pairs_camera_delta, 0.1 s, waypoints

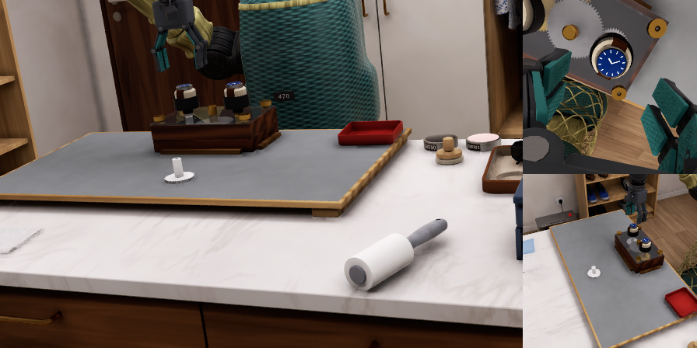R -182 -254 2000, 13 95 30, -96 4 28, 82. Camera 540, -13 -95 -29

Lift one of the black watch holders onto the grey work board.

position x=+0 y=+22 z=-8 rotation rx=-0.2 ry=+0.0 rz=+0.1
